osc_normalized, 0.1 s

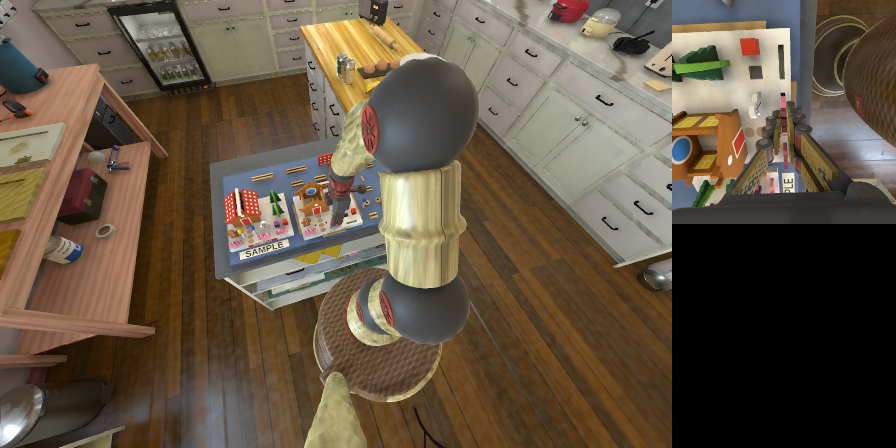R 381 -128 85, 2 8 -100, -94 35 1, 6. Base. Camera 27 150 836, 39 -31 -87, -62 -79 0

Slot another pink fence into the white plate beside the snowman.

[0.000, -0.002, 0.000, 0.000, 0.000, 0.000, 1.00, 0.000, 0.000, 0.000]
